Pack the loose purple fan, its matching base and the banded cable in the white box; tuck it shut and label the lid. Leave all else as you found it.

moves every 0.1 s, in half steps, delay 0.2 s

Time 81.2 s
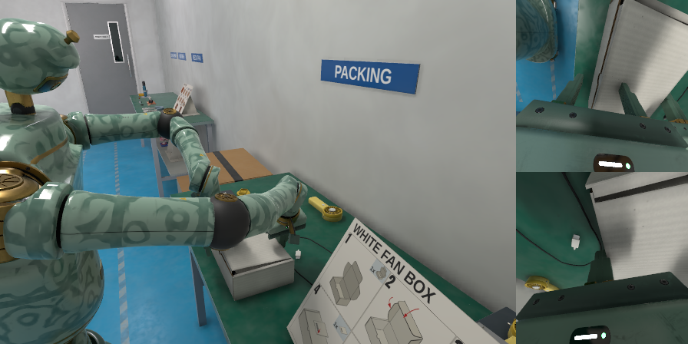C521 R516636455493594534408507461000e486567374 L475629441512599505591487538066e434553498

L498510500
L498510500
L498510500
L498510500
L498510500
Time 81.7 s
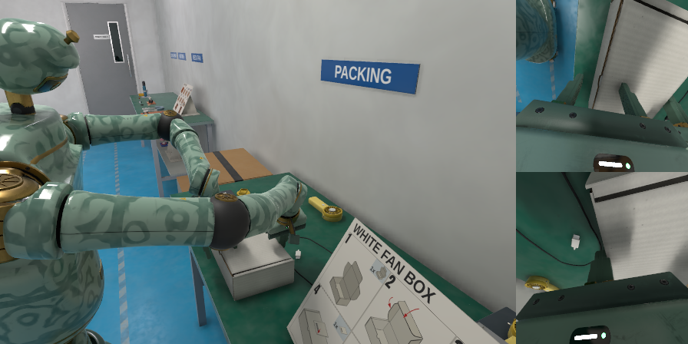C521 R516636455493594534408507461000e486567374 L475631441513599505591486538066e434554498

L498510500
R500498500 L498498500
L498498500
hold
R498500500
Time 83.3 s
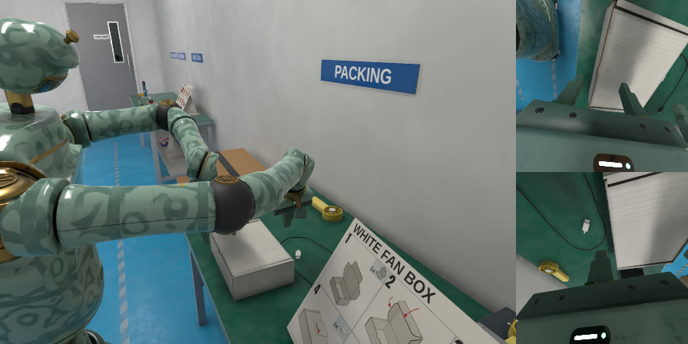C521 R519613453493594534408507461000e488556371 L475619441512599505591487539066e433546499

hold
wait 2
B498505500
B496513500
L496498502 B493522499
B490530499
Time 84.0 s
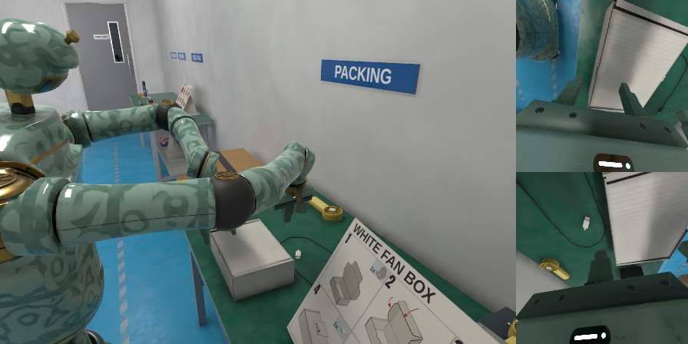C521 R519614454493594534408507461000e487556373 L474620442512599505591487538066e431546501

B488537499
B486543499
B484548499
B483551498
B483552498
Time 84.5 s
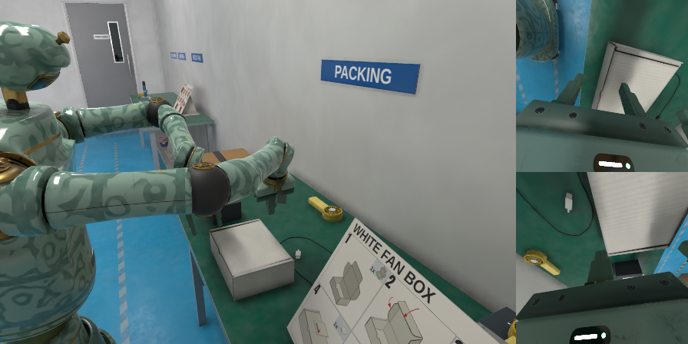C521 R505613469493594534408507461000e472556389 L460619457512599505591487538066e417546517

B484551499
B484548499
B486544499
B488538499
B490531499
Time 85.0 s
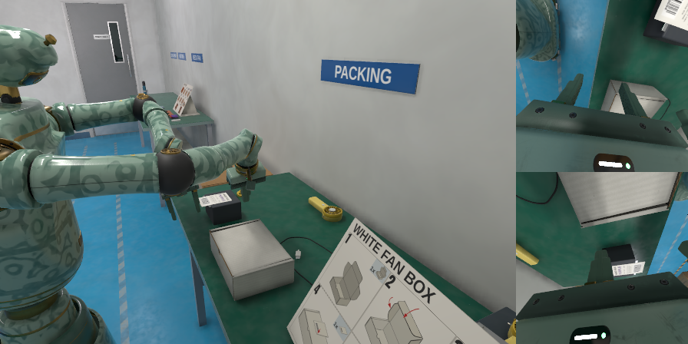C521 R484613492493594534408507462000e453556410 L440619480512599505592487538066e399546538

B492523499
B495514500
hold
hold
L485488537
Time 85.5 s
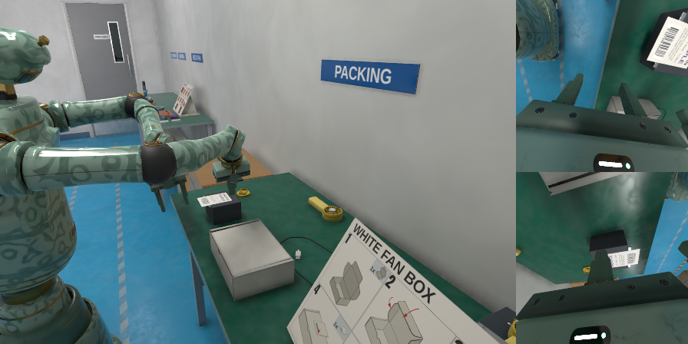C521 R477613500493594534408507462000e445556418 L432619488513599505592487538066e392546547

R494500502500500496539 L465476578
R469504514499504478500 L458472593
R446512520503508458540 L462472592
R434516522503508450514 L462472590
R428516523504508448507 L460472591
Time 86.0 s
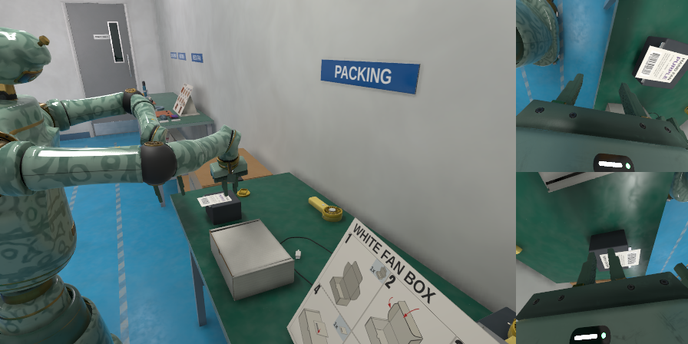C521 R473615502505594534408518464047e447554414 L426615504513599504592486537066e380542563

R426514527506510448500 L457472595
R426512527506510448500 L459472595
R428510525504510446500 L460472593
R428510525504510446500 L462472588
R426510525506510446500 L474482556
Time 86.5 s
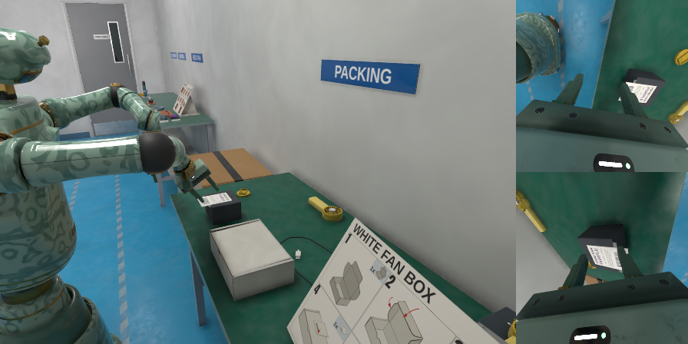C521 R452619509555575536429565474053e443551425 L414607531513599504592486537066e357540579

R428508523506510448500 L489494521
R455502515502506466500
R484498505
R498500498
hold
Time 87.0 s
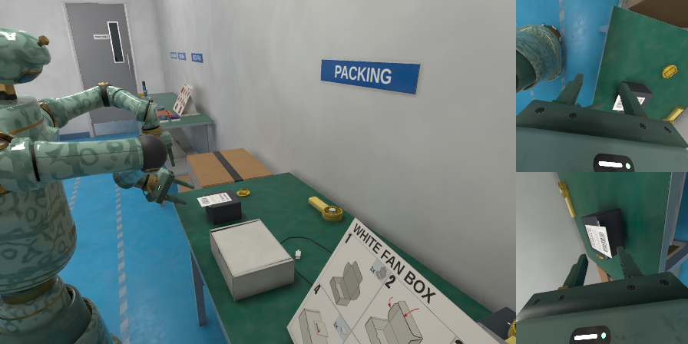C521 R438621514580550534454587480053e433559444 L411604539513599504592487537066e349540582

hold
hold
R523510510
R545524519
R551530521
R547528519
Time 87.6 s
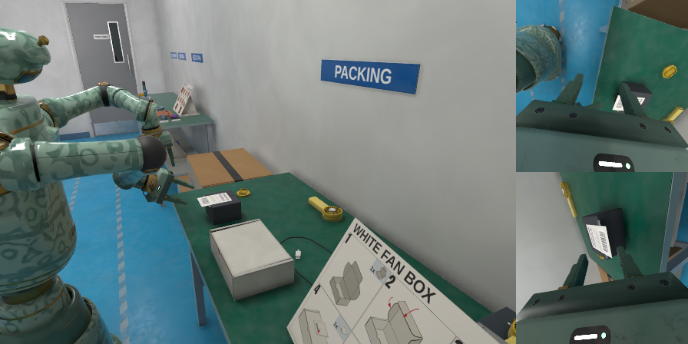C521 R441623515580550534454587480053e433560444 L411604539513599505592487537066e349540582

R533518512
R516510507
R506504502
hold
hold
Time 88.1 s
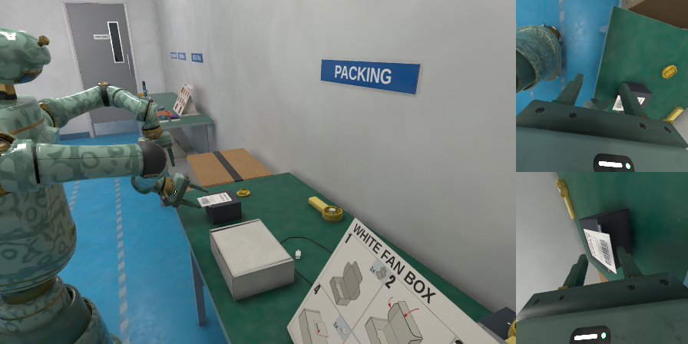C521 R450628519580550534454587480053e432563444 L411604539512599505592487537066e349540582

hold
R498500500500500500460
R500500500500500500460
R500500500500500500461
hold
hold
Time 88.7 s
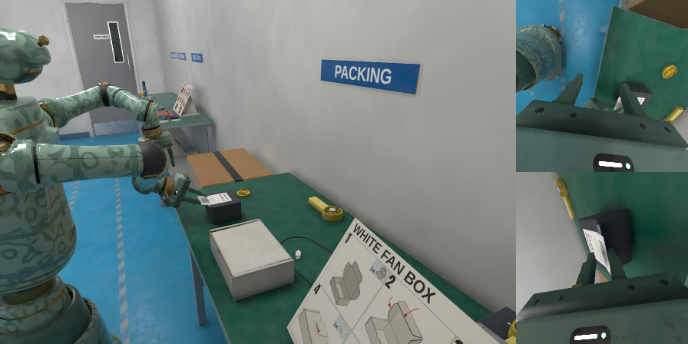C521 R451628519580550534454587480000e432563444 L411604539512599505592487537066e349540582

hold
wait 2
R494480498
R488460495
R482438493e511458493
R485426489e513448491
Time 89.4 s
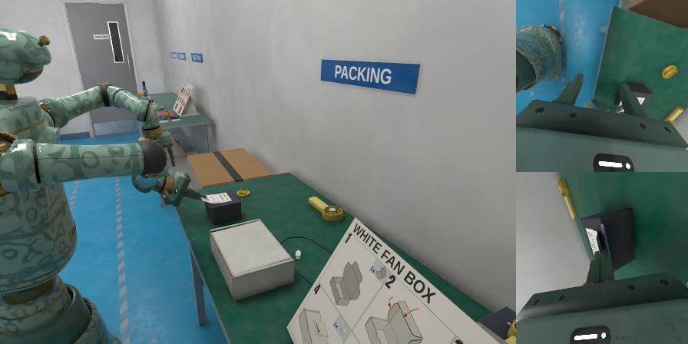C521 R449624519580550534454586480000e433560443 L411605539512599504592487537066e349540582

R494428472e522448473
R511438453e529454456
R533462432e534464438
R548484417e537476422
R556494412e536482412
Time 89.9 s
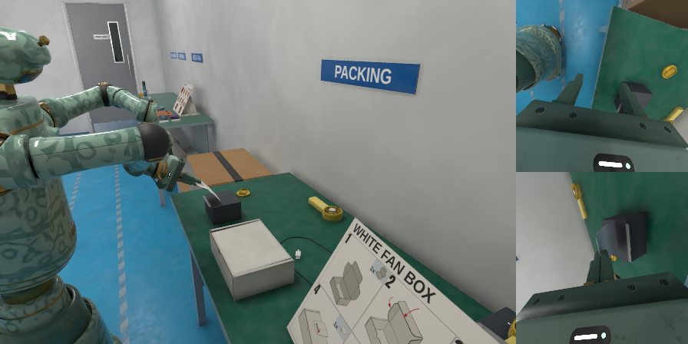C521 R451608508579550534454586480000e440548433 L411604539513599504592487537066e349540582

R556496412500502500500e530482408 L500498500
R554496411e522482409
R554498411e516484407
R554498411e511484404
R554496411
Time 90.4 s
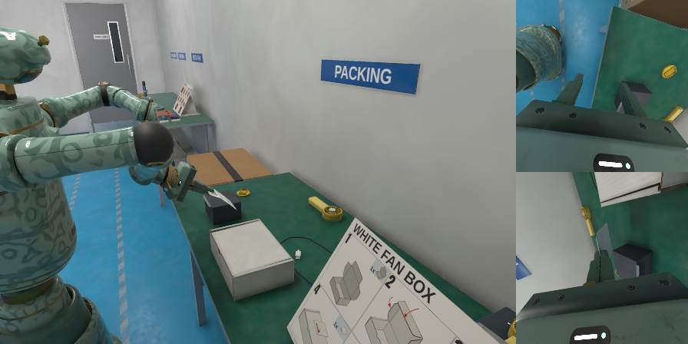C521 R466607484580550534454586480000e447543408 L411604539513599504592487537066e349540582

R554496413500502500500e497510394
R554496411e490516389
R554498411e481518390
R554496411
R554496411500502498500e468512404
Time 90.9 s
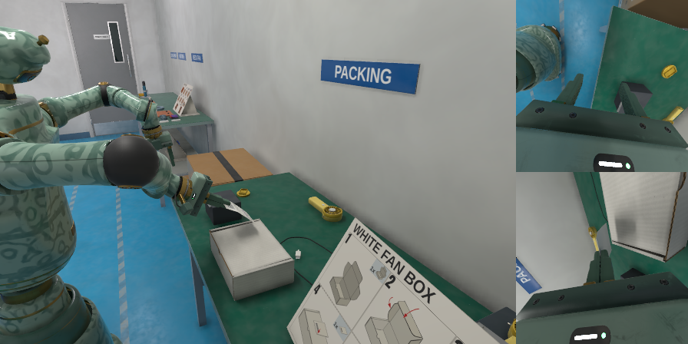C521 R481606461580551533453586481000e446544379 L411604539512599504592487537066e349540582

R550496419e466512413
R530498448e476512446
R509498483e491504481
hold
hold
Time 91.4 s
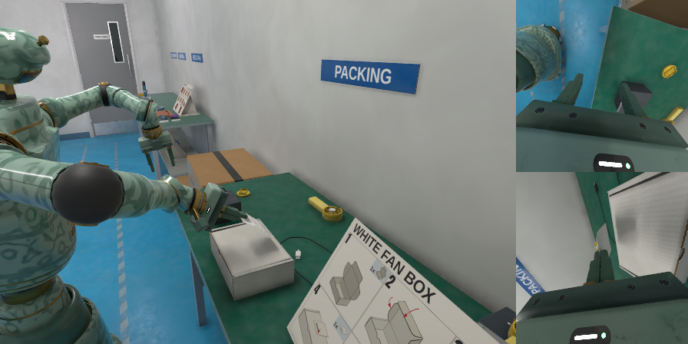C521 R491606444580550533454587481000e439547361 L411604539512599505592487538066e349540582

hold
hold
hold
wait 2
R498516500
R496532500500498500500
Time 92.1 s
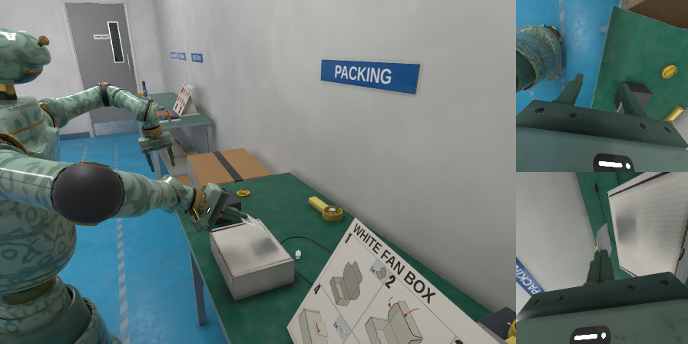C521 R491606444580550532454587481000e439547362 L411604539512599505592487537066e349540582

R498538498
R496536498
R492530497
R488522495
R486520495
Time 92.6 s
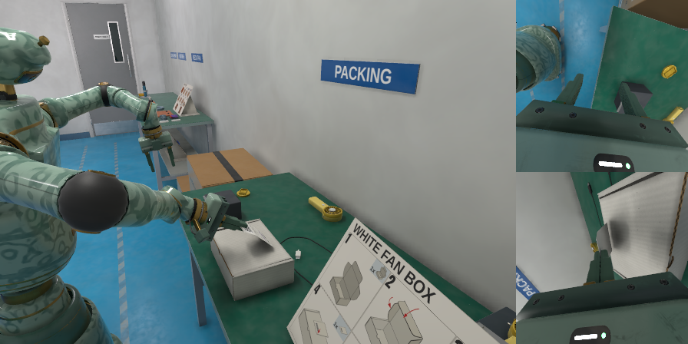C521 R491615444580550533454587481000e440552363 L411604539512599505592487537066e349540582

R488520495
R488522495
R490520495e502506504
R492522495
R492522497
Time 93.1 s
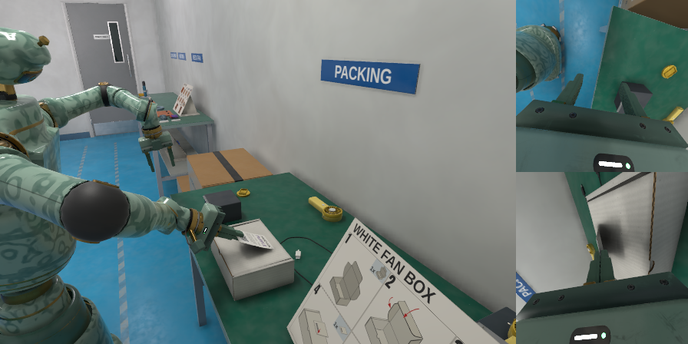C521 R488621443580550533454587481000e440555363 L411604539512599505592487537066e349540582

R492522497
R494520498500500500513
R496512498
hold
hold
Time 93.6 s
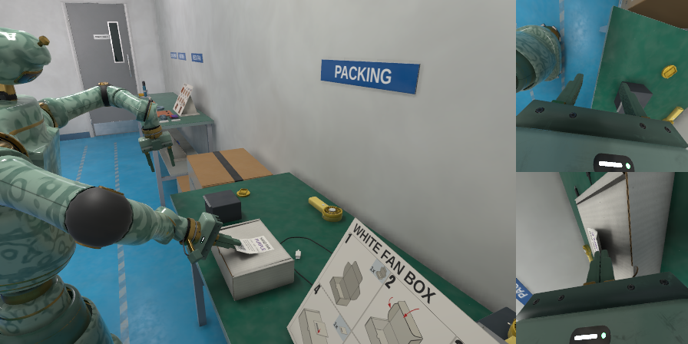C521 R486627442580550533454587481013e440558364 L411604539512599505592487537066e349540582

hold
hold
R482488493
R467476486
R461470485498500504500
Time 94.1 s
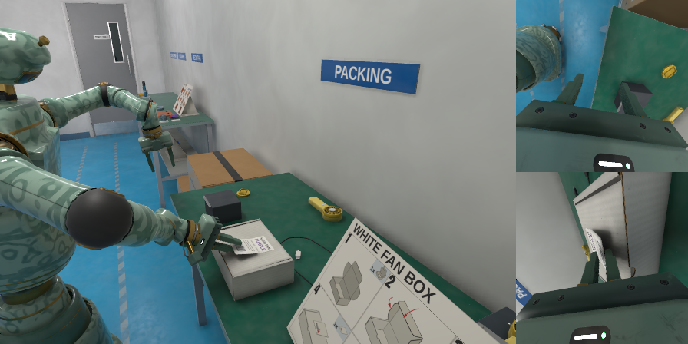C521 R485626442580550533454587481013e439558363 L411604539512599505592487537066e349540582

R469468488495500512500e484486471
R496466498488500529500
R522468507481500549496
R535482516478500559500
R541498521476500559500
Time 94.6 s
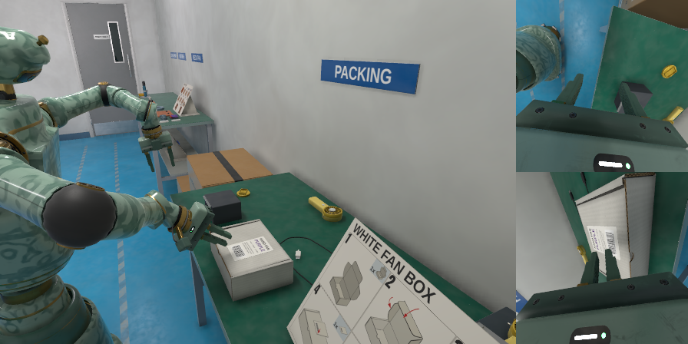C521 R481618440567569528437573473008e438549359 L411604538512599505592487537066e349540582

R543506521476500558500
R541512519478500559492
R535528516478500557500
R527544514480500555500
R515546511487500539500
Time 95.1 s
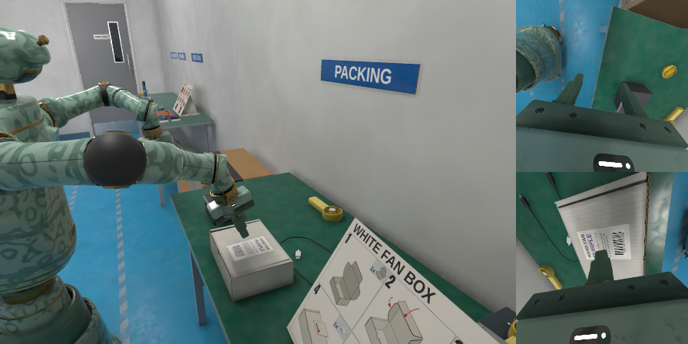C521 R493623445516599506409517462000e446541382 L411604539512599505592487537066e349540582

R506542504495500518500
R500530498498502504500
R500518498
R502508498
R500508498500500500500
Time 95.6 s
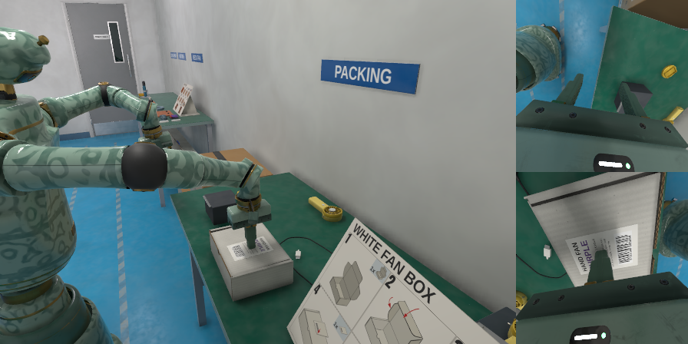C521 R495631446502600501408503461000e448549395 L411604539513599505592487537066e349540582

hold
hold
R500502498
R500496500
R500488500
R500484498500500500540
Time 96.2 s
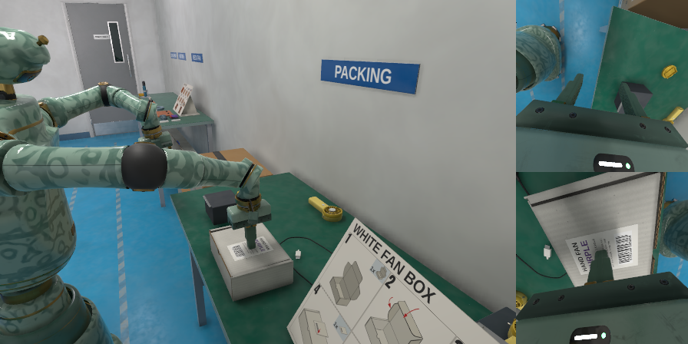C521 R495631446502600501408502461000e448549395 L411604539512599505592487537066e349540582

R498488498498500504540
R498496500498500506540
R498506500498500504532
R500512498
R498514498500500500500
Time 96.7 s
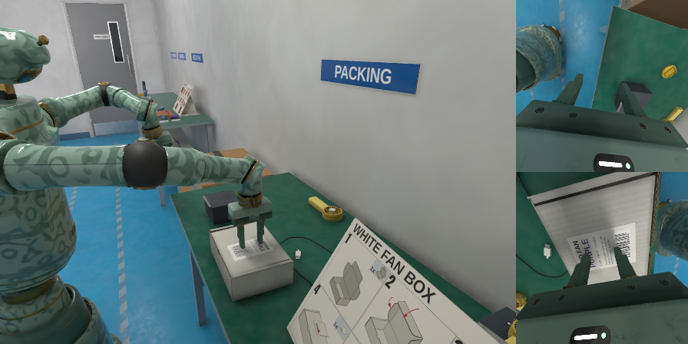C521 R495629446499600499408499461066e448549396 L411604539512599505592487537066e349540582

R500512500
R502510500503500492500
R502510500505500488500e499490480
R502508500505500492500
hold
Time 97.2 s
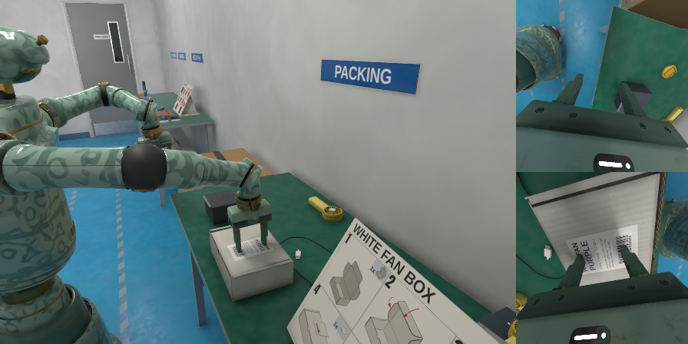C521 R495630446505600502408505461066e448549394 L411604538513599505592487537066e349540582

hold
R500472498 L500500500500500500540
R501434490500502498519 L500500500500500500540
R501420462500504500500 L498498500500500500535
R497430432500508502520 L498498498
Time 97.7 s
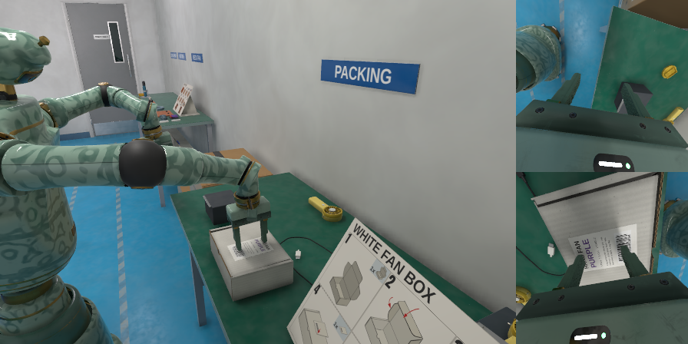C521 R495622444505600502408506462085e448545391 L411605539512599504592487538106e349540582

R498442412500510504500e481460429 L500498498
R501452404500512504506
R499454402500512506500
R497454398498512506500
R499452398498512504500
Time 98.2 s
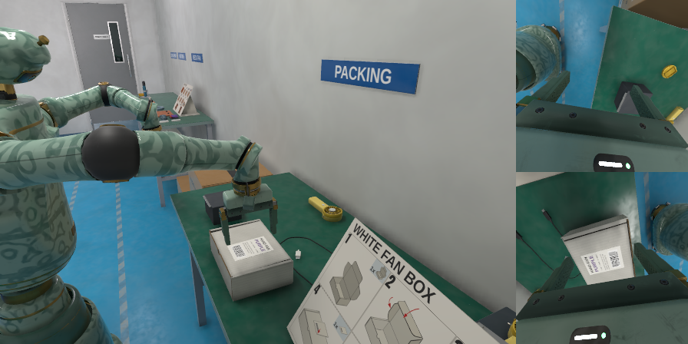C521 R495608423503600502404503471110e443536373 L411604539512599504592487538110e349540582

R498458406498510504500
R498474440498506504500e484506467
hold
hold
R498498500
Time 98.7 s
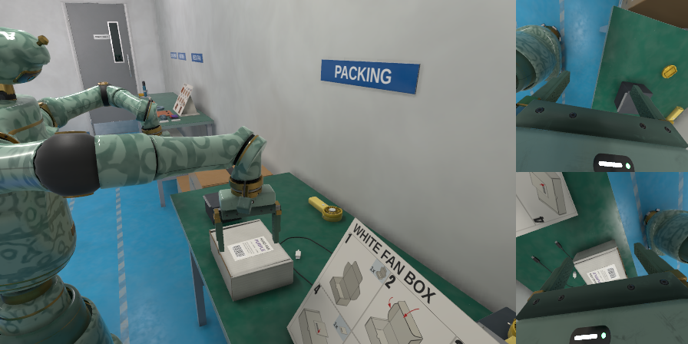C521 R496600404500600500403500478110e437535361 L411604539512599504592487538110e349540582

hold
hold
hold
hold
hold
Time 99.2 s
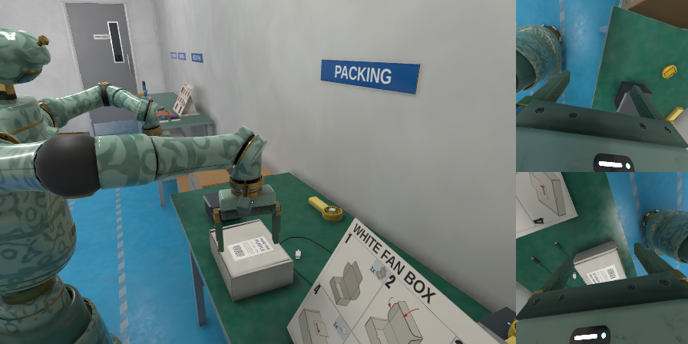C521 R495600404500600500403500478110e437535361 L411604539512599504592487538110e349540582

hold
hold
hold
hold
hold
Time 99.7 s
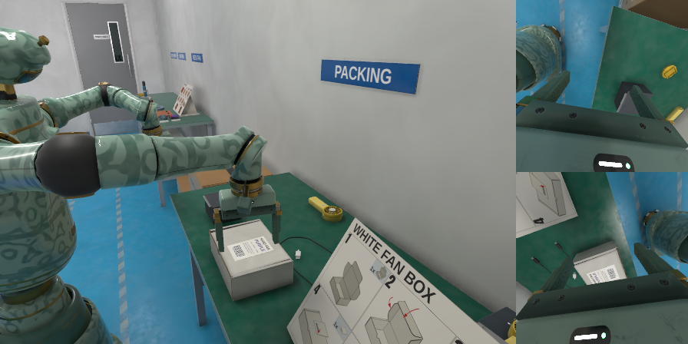C521 R495600404500600500403500478110e437535361 L411604539512599504592487538110e349540582

done
